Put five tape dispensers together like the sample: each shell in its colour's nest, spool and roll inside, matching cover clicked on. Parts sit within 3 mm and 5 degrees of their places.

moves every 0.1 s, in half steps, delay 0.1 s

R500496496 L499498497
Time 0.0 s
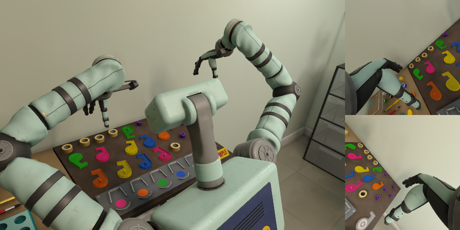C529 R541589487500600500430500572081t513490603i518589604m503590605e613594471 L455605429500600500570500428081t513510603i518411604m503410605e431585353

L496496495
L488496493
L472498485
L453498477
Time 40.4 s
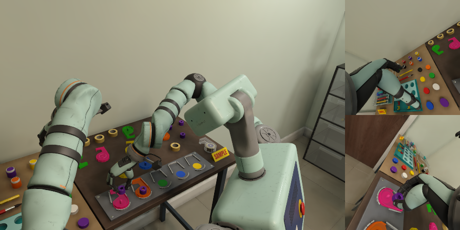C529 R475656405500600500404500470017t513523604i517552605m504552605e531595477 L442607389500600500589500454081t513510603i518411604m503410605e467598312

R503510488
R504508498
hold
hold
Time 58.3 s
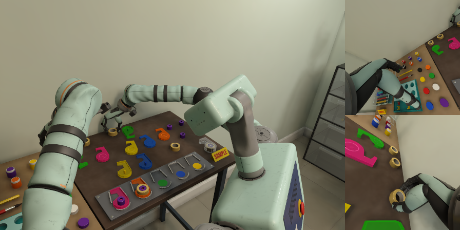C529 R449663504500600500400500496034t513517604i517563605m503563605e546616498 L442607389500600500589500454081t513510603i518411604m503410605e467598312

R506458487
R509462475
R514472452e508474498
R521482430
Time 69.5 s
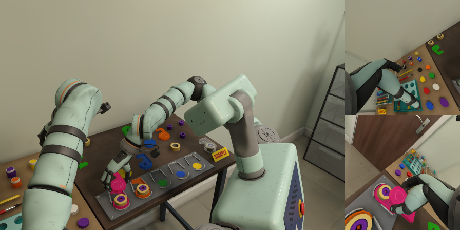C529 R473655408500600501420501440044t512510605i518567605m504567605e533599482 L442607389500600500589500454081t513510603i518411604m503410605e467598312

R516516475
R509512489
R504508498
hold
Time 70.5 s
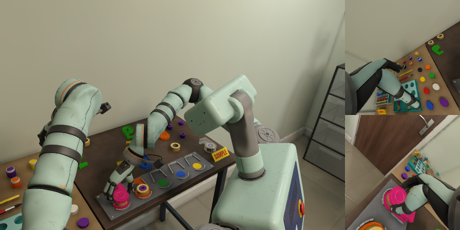C529 R475660405500600500420500440044t512510605i518567605m504567605e531601480 L442607389500600500589500454081t513510603i518411604m503410605e467598312

R503508499t502518498m500493499
R503508499500500500500
R502506501t502513498i499492499m500495499
R502506501t500505500i500497500m500498500
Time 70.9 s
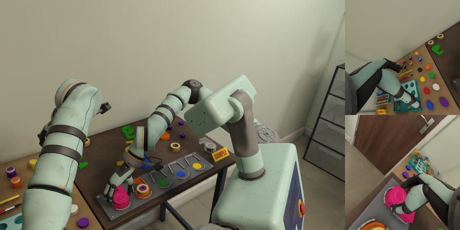C529 R475662404500600500420500440044t513510605i518567605m503567605e531602480 L442607389500600500589500454081t513510603i518411604m503410605e467598312

R504504500t499500500i500501500m500501500
Rt499499500i500501500m500502500
Rt499498500i500502500m500502500
R502500501t500498500i500502500m500502500
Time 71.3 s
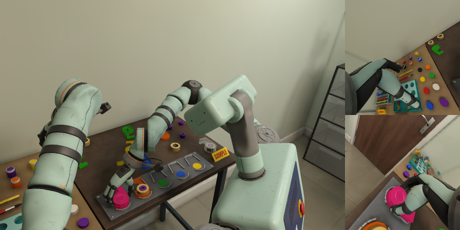C529 R475663405500600500420500440048t512508605i518569605m503568605e531603481 L442607389500600500589500454081t513510603i518411604m503410605e467598312

Rt500495500i500505500m500505500
Rt500496500m500505500
R503496499t500498500
R503492499
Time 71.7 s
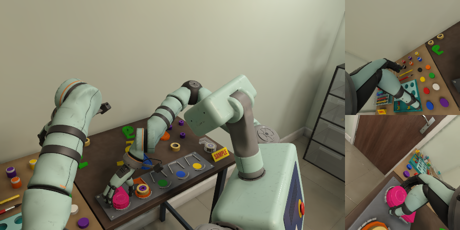C529 R475663405500600500420500440057t512504605i518574605m503573605e531603481 L442607389500600500589500454081t513510603i518411604m503410605e467598312

R503486499
R503480499t500505500i499494500m500494500
R502476501t500510500i499489500m500488500
R502476504t500511500i500488500m500488500
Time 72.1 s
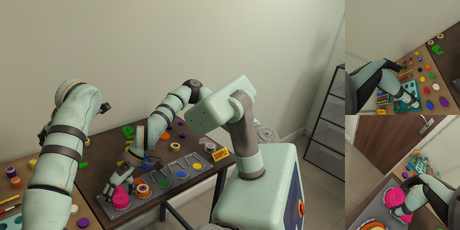C529 R475660405500600500420500440048t512508605i518569605m503569606e531601481 L442607389500600500589500454081t513510603i518411604m503410605e467598312

R500482507t500510500i500495500m500495500
R500488507t500503500i500495500m500496500
Rt500503500
R502498501t500502499m500498499
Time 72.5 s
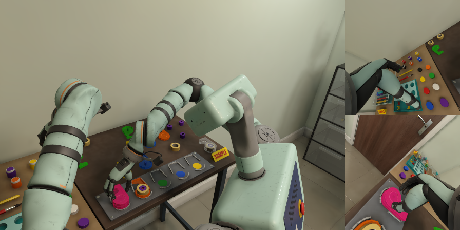C529 R474657406500600500420500440032t512516605i518561606m503561606e532600481 L442607389500600500589500454081t513510603i518411604m503410605e467598312

R502500501t501508498i500494499m500496499
R503502499t500502500i500498500m500499500
R503504499t501506499i500496499m500498500
R503504499t500498500i500503500m500501500
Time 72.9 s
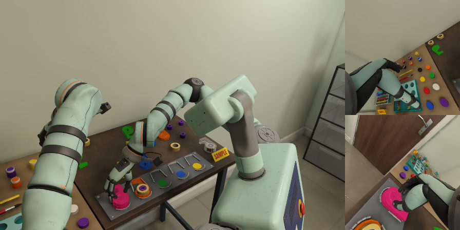C529 R474658406500600500420500440024t513521604i518557605m503559605e532601481 L442607389500600500589500454081t513510603i518411604m503410605e467598312

R503506499t500498500m500501500
R504508500
R503510502
R502512501
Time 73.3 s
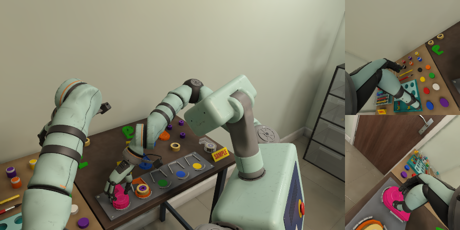C529 R474660406500600500420500440027t513520604i518559605m503559605e532602481 L442607389500600500589500454081t513510603i518411604m503410605e467598312

R502518501t500499501
R502522501t500499501
R503524502t500500501
R503526502t500506499i500497500m500498500
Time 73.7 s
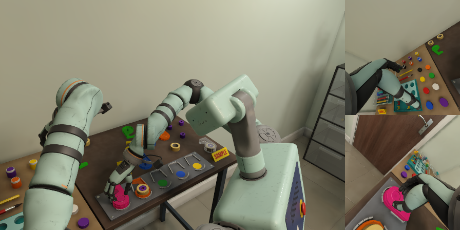C529 R474660406499600500420499440027t513520604i517560605m503560605e531602481 L442607389500600500589500454081t513510603i518411604m503410605e467598312

Rt501511498i500493499m500496499
R501526503t501513497i500491498m500495499
hold
Rt501511498i500492499m500499500
R499522502t501509499i500497500
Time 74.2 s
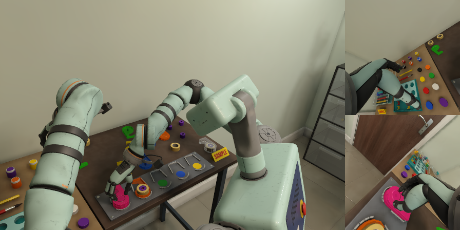C529 R475660406500600500420500440020t512523603i517554604m503555604e531602481 L443607389500600500589500454081t513510603i518411604m503410605e466598312

R497512501t501502500i500504501m500503501
R497502501t500495501i500508501m500506501
R498492499t500493501i500509501m500507501
R501482498t499492501i500509501m500507501
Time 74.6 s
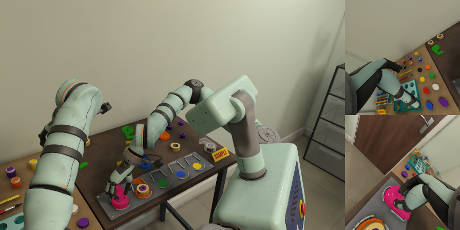C529 R474660406501600500420501440023t513522603i517556604m503558604e532602481 L442607389500600500589500454081t513510603i518411604m503410605e466598312

R504476500t500494501i500506501m500504501e506486499
R504480500t500498501i500502501m500501501
hold
R503498499t500501500i500499500m500499500
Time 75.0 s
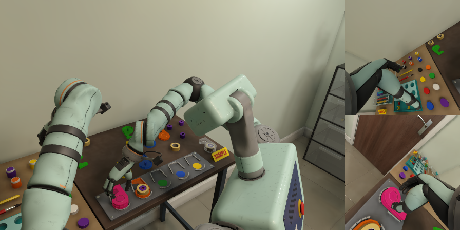C529 R474657406500600500420500440036t513515605i517564605m503563606e533599481 L442607389500600500589500454081t513510603i518411604m503410605e467597312

hold
hold
hold
R502488511t500497500i500502500m500502500
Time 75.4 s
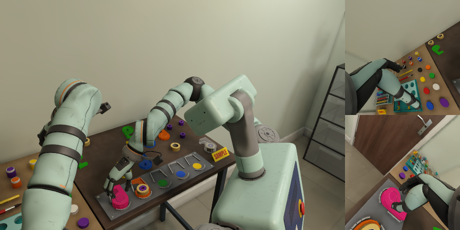C529 R474657406500600500420500440034t513516605i517563605m503563605e533599481 L442607389500600500589500454081t513510603i518411604m503410605e467597312

R500480526t500492500i500508500m500508500
R498482548500502500500t500487500i500512500m500513500
R496488566
R494492584500502500500
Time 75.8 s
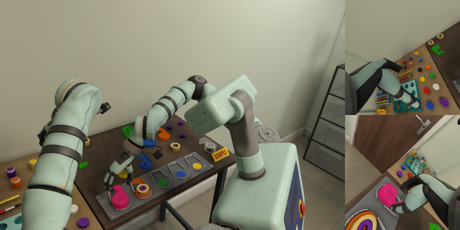C529 R474654413500600500420500441052t513507605i517572606m503572606e538600487 L442607389500600500589500454081t513510603i518411604m503410605e467598312

R493496593500504500500
R493498597
R494496600500504500500
R494498600
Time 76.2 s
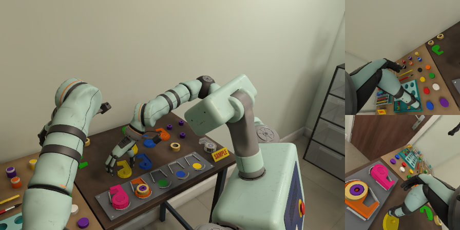C529 R472653431500600500418500442060t513503605i517575605m503576605e545603494 L442607389500600500589500454081t513510603i518411604m503410605e467598312

R493498597500502500500
R493498597500504500500
R493496597e523516517
R493498597503504499500e519510512
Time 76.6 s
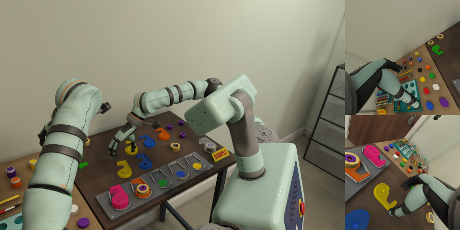C529 R470653456500600499417499444060t513503605i517575605m503576605e555608502 L442607389500600500589500454081t513510603i518411604m503410605e467598312

R491498596
R493498597502502501500
R493498597500504500500
R493498597500504500500
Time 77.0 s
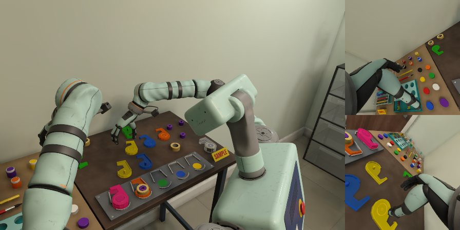C529 R468653478500600500416500446060t513503605i517575605m503576605e558612504 L442607389500600500589500454081t513510603i518411604m503410605e467598312

R492498595
R492502595502504501500
R493506593
R495512582
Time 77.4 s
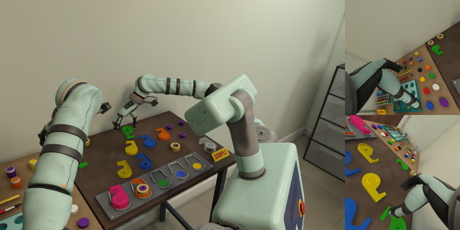C529 R466654496500600499415499448060t513503605i517575605m503576605e557615504 L442607389500600500589500454081t513510603i518411604m503410605e467597312

R496516566503502499500
R497518543
R498516522502502501500
R501510510
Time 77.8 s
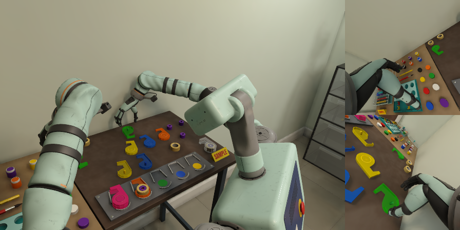C529 R464658512500600499414500449060t513503605i517575605m503576605e552619503 L442607389500600500589500454081t513510603i518411604m503410605e467597312

R502506501
R501502498
hold
hold
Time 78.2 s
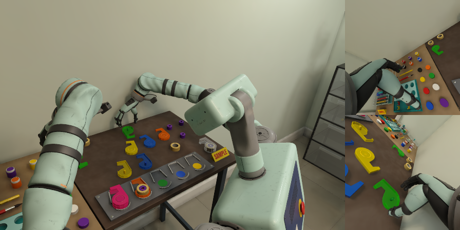C529 R464660513500600500414500449060t513503605i517575605m503576605e552620503 L442607389500600500589500454081t513510603i518411604m503410605e467597312

hold
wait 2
R503496495
hold
hold
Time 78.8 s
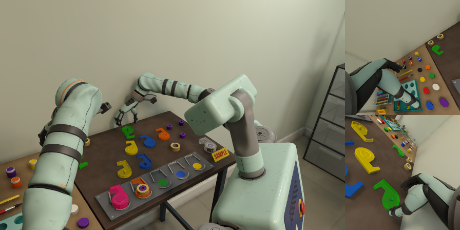C529 R464660513500600500414500449060t513503605i517575605m503576605e552620503 L442607389500600500589500454081t513510603i518411604m503410605e467597312

hold
R503512499
R503526499t500502500i500497500m500497500
R502528497500502500500t500508500i500492500m500492500
R502526497t500501500i500499500m500499500
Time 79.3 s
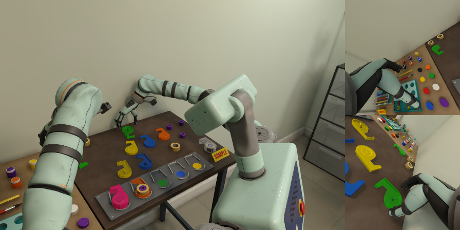C529 R464663513500600500414500449059t513503605i517575605m503575605e552622503 L442607389500600500589500454081t513510603i518411604m503410605e467598312

R504514498t500506500i500497500m500499500
R504506498t500501500i500498500m500497500
Rt500504500i500495500m500495500
Rt500499500i501500500m500495500
